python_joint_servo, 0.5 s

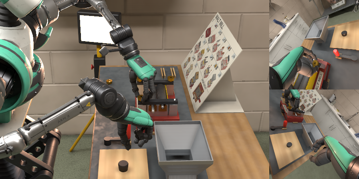R joints -24 82 41 132 88 -63 3, 415 -269 203, 0 0 -100, 82 57 0, 18, tips 15 31 124, 23 63 125, 6 64 125, -10 40 66, -21 39 60. L joints 112 56 -108 125 71 -46 34, 452 73 149, 0 -1 -100, -72 70 -1, 17, tips 14 -31 124, 23 -64 125, 5 -62 125, -9 -41 57, -21 -40 52. Torso joints 214. Base. Camera 385 -1152 858, 3 87 -49, 100 -4 0
right.servo_j([-0.418, 1.428, 0.719, 2.306, 1.544, -1.107, 0.052])
right.gripper.move(0.018)
right.move_thumb(0.015, 0.031, 0.124)
right.move_index(0.023, 0.063, 0.125)
right.move_middle(0.006, 0.064, 0.125)
right.move_ring(-0.010, 0.040, 0.066)
right.move_little(-0.021, 0.039, 0.060)
left.servo_j([1.955, 0.971, -1.892, 2.190, 1.248, -0.810, 0.589])
left.gripper.move(0.017)
left.move_thumb(0.014, -0.031, 0.124)
left.move_index(0.023, -0.064, 0.125)
left.move_middle(0.005, -0.062, 0.125)
left.move_ring(-0.009, -0.041, 0.057)
left.move_little(-0.021, -0.040, 0.052)
torso.move(0.214)
base.move(0.000, 0.000, 0.000)

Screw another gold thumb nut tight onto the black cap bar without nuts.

right.servo_j([-0.418, 1.425, 0.720, 2.306, 1.544, -1.110, 0.050])
right.move_little(-0.022, 0.039, 0.060)
left.servo_j([1.788, 0.891, -1.715, 1.867, 2.033, -0.959, -0.811])
left.gripper.move(0.002)
left.move_thumb(0.016, -0.051, 0.117)
left.move_index(0.022, -0.053, 0.122)
left.move_middle(0.005, -0.053, 0.121)
left.move_ring(-0.010, -0.042, 0.056)
left.move_little(-0.021, -0.042, 0.051)
